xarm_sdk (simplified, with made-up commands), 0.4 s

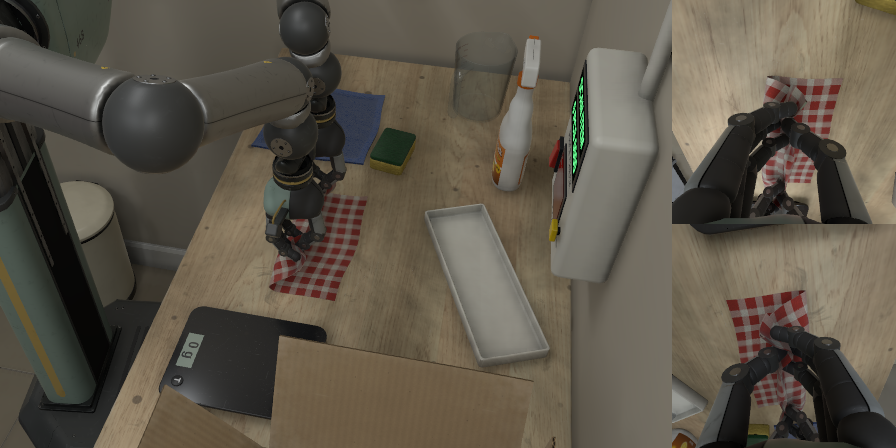R 467 -189 61, 0 0 -100, -98 18 0, 0, tips 0 -5 144, 23 -5 142, 0 11 148, -23 0 145. L 491 -46 61, 0 0 -100, 98 -18 0, 0, tips 0 6 145, 23 5 143, 0 -11 149, -23 2 146. Base. Camera 585 -1013 966, -5 69 -72, 100 7 0
right.set_servo_cartesian([467.0, -189.4, 60.6, 180.0, 0.1, -100.3])
right.set_gripper_position(0)
right.move_thumb(0.0, -4.6, 144.4)
right.move_index(23.0, -5.2, 142.0)
right.move_middle(0.0, 11.4, 148.4)
right.move_ring(-23.0, 0.1, 145.2)
left.set_servo_cartesian([490.7, -45.6, 61.3, -179.9, 0.1, 79.8])
left.set_gripper_position(0)
left.move_thumb(0.0, 5.8, 145.4)
left.move_index(23.0, 4.7, 142.7)
left.move_middle(0.0, -11.1, 149.2)
left.move_ring(-23.0, 1.5, 145.9)
base.move(0.0, 0.0, 0.0)

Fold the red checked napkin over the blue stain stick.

right.set_servo_cartesian([469.1, -190.7, 60.1, 180.1, 0.0, -100.4])
right.move_thumb(0.0, 13.2, 134.1)
right.move_index(23.0, -5.3, 141.6)
right.move_middle(0.0, -5.0, 141.8)
right.move_ring(-23.0, -7.4, 141.1)
left.set_servo_cartesian([494.2, -44.0, 60.9, -180.1, 0.0, 79.9])
left.set_gripper_position(3)
left.move_thumb(0.0, -14.2, 134.3)
left.move_index(23.0, 5.1, 142.5)
left.move_middle(0.0, 6.9, 142.0)
left.move_ring(-23.0, 9.8, 142.1)
base.move(0.1, 0.0, 0.0)
